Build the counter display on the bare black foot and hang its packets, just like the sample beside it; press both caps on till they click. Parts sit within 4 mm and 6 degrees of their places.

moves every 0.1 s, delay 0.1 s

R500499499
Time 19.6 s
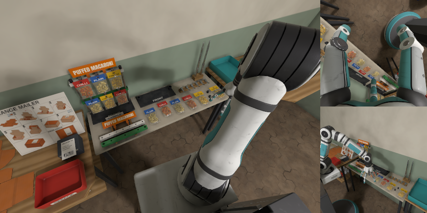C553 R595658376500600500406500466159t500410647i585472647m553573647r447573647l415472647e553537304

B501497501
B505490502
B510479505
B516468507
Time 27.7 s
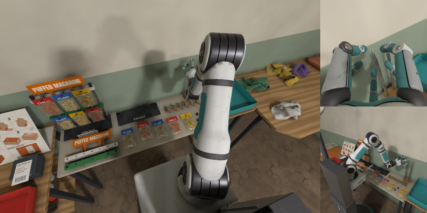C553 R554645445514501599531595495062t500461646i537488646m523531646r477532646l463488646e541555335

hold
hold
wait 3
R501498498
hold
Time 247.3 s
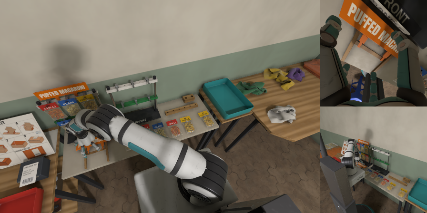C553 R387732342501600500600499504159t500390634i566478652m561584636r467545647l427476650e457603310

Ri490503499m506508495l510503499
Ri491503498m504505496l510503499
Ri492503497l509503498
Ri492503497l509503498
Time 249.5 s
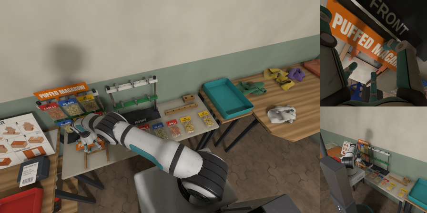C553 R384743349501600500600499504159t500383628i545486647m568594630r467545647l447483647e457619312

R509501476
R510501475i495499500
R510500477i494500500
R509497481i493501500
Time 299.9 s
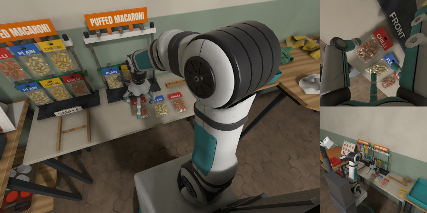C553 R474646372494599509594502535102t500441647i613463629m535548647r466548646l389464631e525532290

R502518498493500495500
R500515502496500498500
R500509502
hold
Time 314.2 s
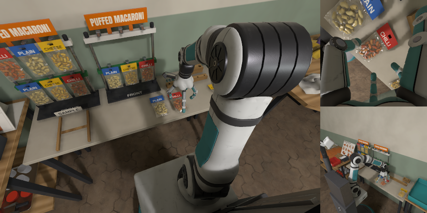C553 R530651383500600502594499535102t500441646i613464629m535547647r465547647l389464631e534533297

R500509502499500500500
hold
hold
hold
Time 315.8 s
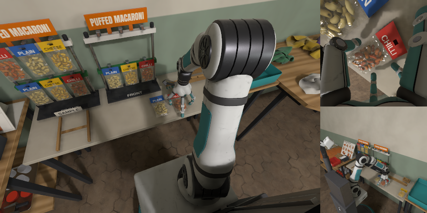C553 R530665385501600500594500533102t500441646i613464629m535547647r465547647l389464631e534536307

hold
R501500500
hold
hold
hold
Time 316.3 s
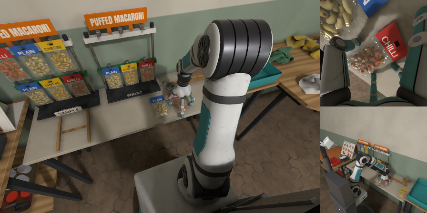C553 R530666385501600500594500533102t500441646i613464629m535547647r466547647l389464631e534537308

Rt500502500m499499500r501499500l498499498
Rt500505500m497496500r503496500
Rt500509500m495493500r505493500
Rt500511500m493491500r507491500l499500499
Rt500503500i499500501m498498500r502498500l501500500
Rt500504499i495501504m498498499r502498499l503501503
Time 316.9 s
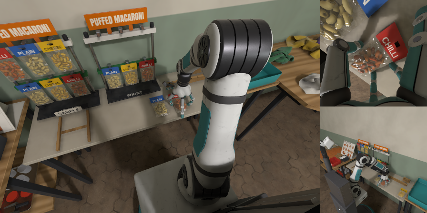C553 R530666385501600500594500533088t500448647i612464629m530542647r470542647l388464630e534537308

Ri494502505r501498499l504501504
Rt500506499i494502505m498496499r502496499l504501503
Ri494502505m498495500l503501503
Ri494502504r502496500l503501502
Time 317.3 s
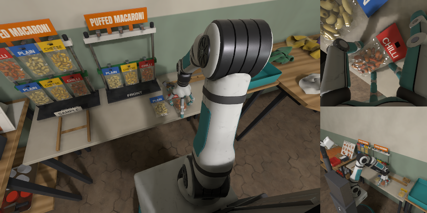C553 R530666385501600500594500533086t500450646i606466635m530542646r470542646l394465635e534537308

Ri494502504l504502503
R500498499i494502504r501496500
R500493499l504501503
R501486498501500500500l504501503
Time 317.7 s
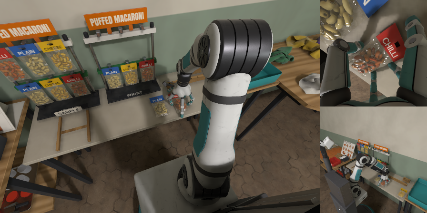C553 R530665385501600500594500533085t500450646i599468639m530541647r470540646l398467638e534536307

R499477497503500501500
R496469497506499501500
R487469498510499503500
R477474500514498505500
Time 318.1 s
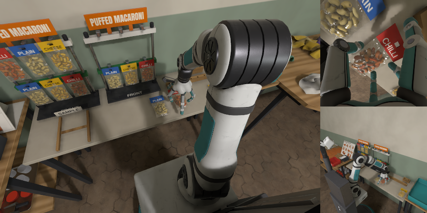C553 R528655384499600507594498534084t500450646i598468640m529540647r470540646l401468640e534534299

R472478501517497505500l499500499
R471479501518497506500
R470480502517497506500t500505500r502497500l500500499
R469480502517497506500l501500501
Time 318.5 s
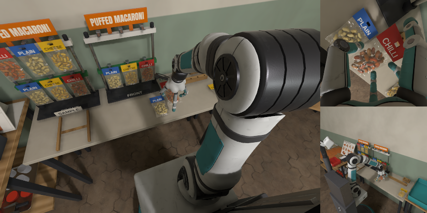C553 R515645385490595531593497537084t500450646i598468640m529540647r470540646l400468640e534530284

R468479502517497507500
R468478502517497507500
R467478502517497507500m498496499l500500499
R465478503517497507500l498499498
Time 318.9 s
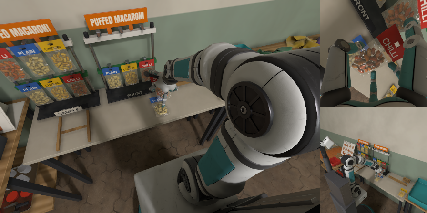C553 R501636387480582553591496540084t500451647i598468640m529540647r470540647l401468640e536529272

R464477503516497507500r502497499l499500499
R463477503516497508500l501501501
R465478503515497507500
R469481502512498506500
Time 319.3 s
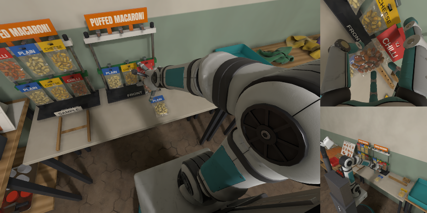C553 R483625389468562572590496544083t500451647i598468640m529540646r471540646l401468640e538530267

R469480501512499506500
R464477502514499507500
R460473503515499507500
R460469503516500508500
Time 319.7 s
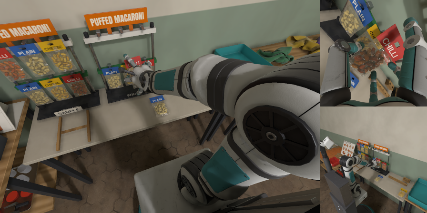C553 R467615391462543582590496544083t500451647i598468640m529540646r471539646l402469641e538529270

R465467503517502509500
R472467502516503509500
R478466502515504508500
R487469501513504507500
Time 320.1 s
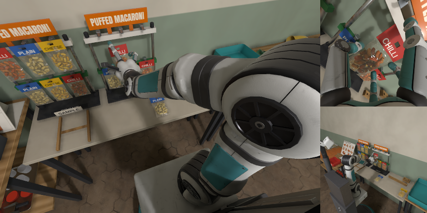C553 R454600392462518591592497539083t500451647i598468640m529540646r471539646l402469641e534529274

R494474500510504506500
R498481500506503504500
R500487500504502502500t500505499m500496500
R501493500
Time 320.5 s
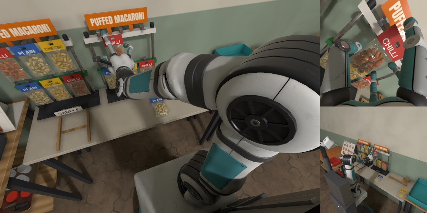C553 R452591392466507594594499534083t500451647i598468640m529540646r471539646l402469641e534529275

hold
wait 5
Rm498497500r500497500
hold
hold
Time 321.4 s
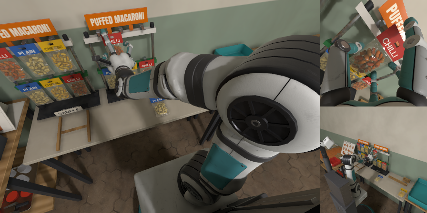C553 R452590392466506594594499534083t500451647i598468640m530540647r471540646l402469641e534529275

hold
hold
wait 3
R489499498
R476499495
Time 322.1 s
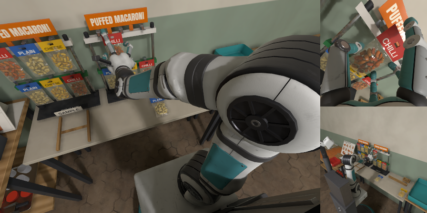C553 R450590392466506594594499534083t500451647i598468640m529540647r471540646l402469641e533529276

R471499495
R475499498
R484499504
R492500508
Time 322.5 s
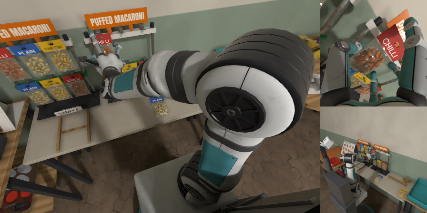C553 R439590391466506594594499534083t500451647i598468640m529540647r471539646l402469641e527530280

R497501508
R499502505
R500500503
hold
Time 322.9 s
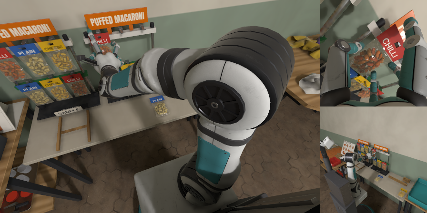C553 R438591394466506594594499534083t500451647i598468640m529540647r471539646l402469641e525530282

hold
hold
hold
R501499499
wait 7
R500500504t500504499r501498500
R498502509t500501500m500499500r501499500
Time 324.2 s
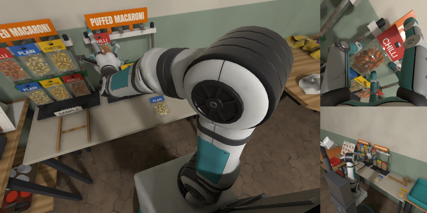C553 R438591394466506594594499534083t500451647i598468640m529540647r471540646l402469641e524531282

R497504510t500499500m500501500r499500500
R498503507r499501500
R500501504t500499500m501501500
R502499501t500499500r499501500
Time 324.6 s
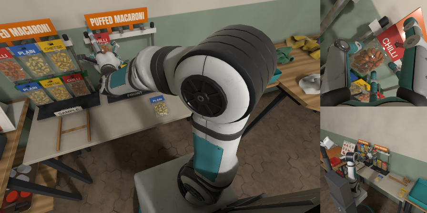C553 R436593398466506594594499534085t500450647i598468640m529541647r470540647l402469641e522531285

R503499499t500497500m503502500r498502500
R504499499t500493500i504499497m504505500r496505500l496498497
R505499498t500492500i509497494m505506500r495507500l491497493
R505499498i510497493m503505500r497505500l489496491
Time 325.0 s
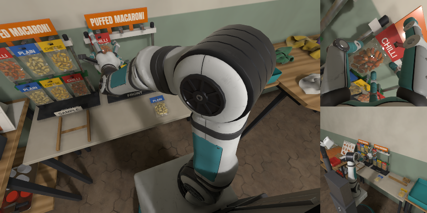C553 R437593398466506594594499534091t500446647i598468640m532543647r469542647l402468641e522531285

Rt500498500i509497493l490497492
Ri507498494l493498495
R501499499l496498497
Rl498499498
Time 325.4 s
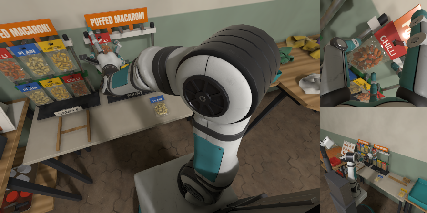C553 R438593398466506594594499534102t500441647i609464632m534547647r466547647l390464631e523531284

R502499497
R505498488
R509498478499499500500l497499497
R511506475496496499500
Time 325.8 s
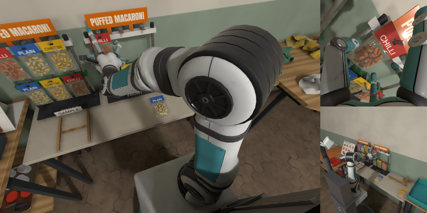C553 R439593394466506594594499534102t500441647i612464630m534547647r466547647l391465633e526530281

R510516479492493498500l496499496
R510526487488492496500l496499496
R512530494485492495500
R519530497484493495500
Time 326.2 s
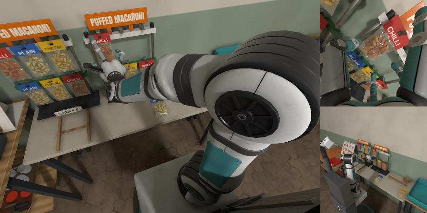C553 R442600387459517589591500542102t500441647i612464630m534547647r466547647l390464631e531530277

R525527496483495495500
R531525494483496494500
R534524493483497494500
R535523493482499494500
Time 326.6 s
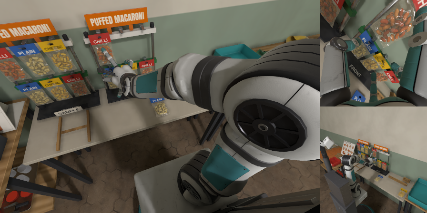C553 R452613385454542578587504549102t500441647i612464630m534547647r466547647l389464631e536529272

R534521494483500494500
R526515496487500495500
R519511498491500496500
R515509499493501496500
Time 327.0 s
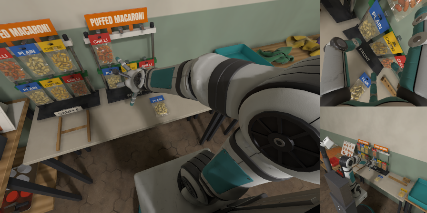C553 R465622381457562565587508549102t500441647i612464630m534547647r466547647l389464631e539530268

R515508498493502496500
R516509498493501496500
R522513497490501495500
R527517496486502493500
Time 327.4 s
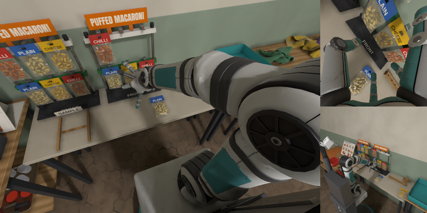C553 R473628380462573557588508547102t500441647i612464630m534547647r466547647l389464631e538529268

R529517495484503492500
R528517495483503492500
R527516495484503491500
R526516496484503491500
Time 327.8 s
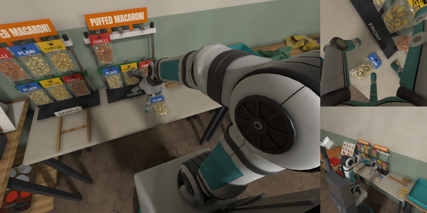C553 R484635378472586542590509542102t500441647i612464630m534547647r466547647l389464631e536529271

R525516496484503491500
R524516496485503490500
R523515496485503490500
R521515497485502491500
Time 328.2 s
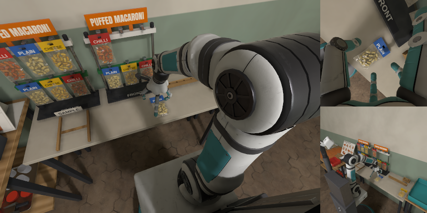C553 R496643375489598518593504536102t500441647i612464630m534547647r466547647l389464631e532530283

R516518500487502492500
R510520502490501494500
R504518503494501496500
R501513503
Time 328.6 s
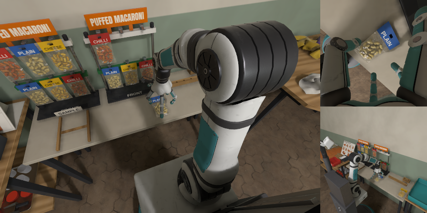C553 R502650375499600502594500534102t500441647i612464630m534547647r466547647l389464631e529532293

R500507501500500500500
hold
hold
hold
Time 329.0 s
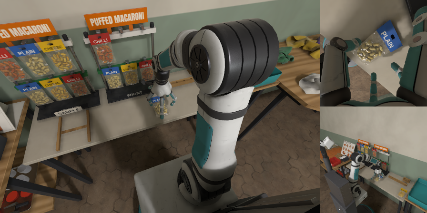C553 R502654376501600500594500533102t500441647i612464630m534547647r466547647l389464631e528533297

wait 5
R500509501
R499519503
R499521503
R500518502
